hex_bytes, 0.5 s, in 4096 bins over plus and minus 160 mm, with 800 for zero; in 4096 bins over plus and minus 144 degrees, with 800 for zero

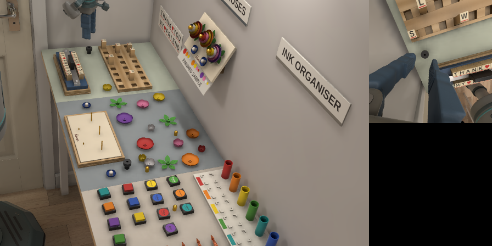R -269 943 1692, 1 100 -1, -21 0 -98, 34. Base. Camera 1886, 8 62 78, 99 -13 0

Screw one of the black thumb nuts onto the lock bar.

8017C9A0B7FC7FF7ED9EA800800800
